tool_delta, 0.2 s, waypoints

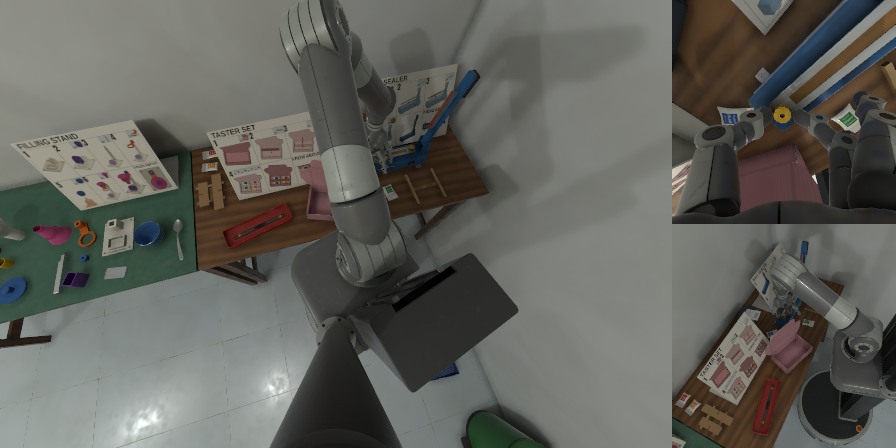R 142 811 635, 0 100 -1, 86 0 -51, 27, tips 0 -27 176, 30 96 176, 0 23 178, -30 96 176. Camera 914, 0 93 36, 100 0 0

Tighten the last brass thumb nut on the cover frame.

R501499499501500444502t500500500i500503498m500500500r500503499
